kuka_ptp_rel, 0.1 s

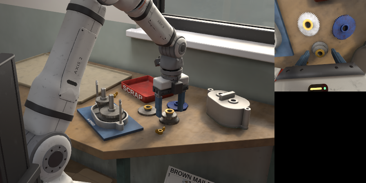R joints 30 25 107 0 48 -71, 496 -256 38, 0 0 -100, 65 -76 0, 76. Torso joints 342. Camera -571 -336 573, 90 16 -40, 18 -98 0

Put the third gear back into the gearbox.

PTP_REL {A1 -0.06, A2 0.63, A3 0.29, A4 -0.01, A5 -0.91, A6 0.07}
